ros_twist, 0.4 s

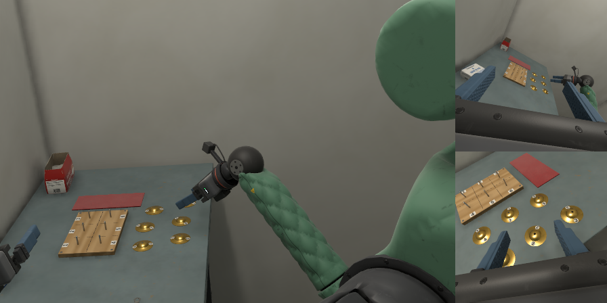R 897 -248 80, 77 27 -58, 33 -94 0, 72. L 750 288 262, 70 -71 -7, -67 -69 29, 110. Camera -134 575 766, 67 -63 -39, -70 -71 -6

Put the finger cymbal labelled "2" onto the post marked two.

right_twist: {linear: {x: 0.053, y: 0.021, z: -0.107}, angular: {x: 0.00, y: 0.00, z: 0.00}}
right_gripper: {position: 0.072}
left_twist: {linear: {x: 0.001, y: -0.001, z: 0.000}, angular: {x: 0.00, y: 0.00, z: 0.00}}
left_gripper: {position: 0.110}
